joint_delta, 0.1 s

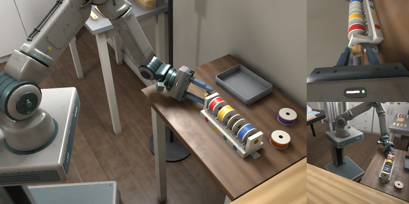R joints -50 56 -20 111 -103 58 59, 628 139 836, 83 -52 -21, -35 -18 -92, 43. Torso joints 461. Camera 438 -685 1591, 0 73 -68, 100 -5 -4

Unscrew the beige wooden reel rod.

R496511498500489521552463
